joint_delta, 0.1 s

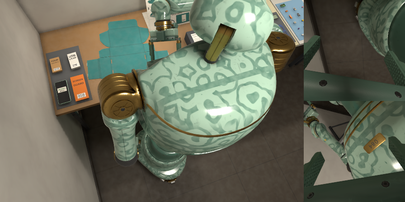R joints 73 17 -93 93 -87 106 -98, 241 -2 1223, -79 16 -60, -47 -77 43, 110. L joints -26 7 -11 55 4 -24 2, 39 253 716, 12 0 -99, -32 -95 -4, 110. Torso joints 600. Base. Camera -213 252 2046, 32 -15 -93, -32 -95 4

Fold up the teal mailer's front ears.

R567506466534382440442500 L500500500501500500500500
